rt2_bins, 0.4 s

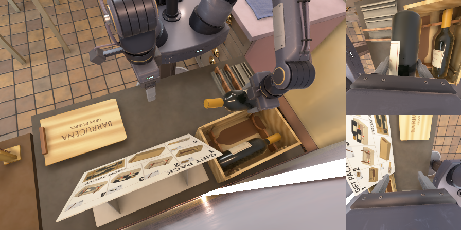R 423 -248 1156, 0 0 -100, -100 -7 0, 80. L 511 89 1015, -23 1 -97, 96 -14 -23, 71. Base. Camera 721 -296 1625, -36 17 -92, 34 94 4

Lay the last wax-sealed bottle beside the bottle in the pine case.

0 128 128 128 128 128 128 71 163 143 101 170 107 149 114 128 128 128
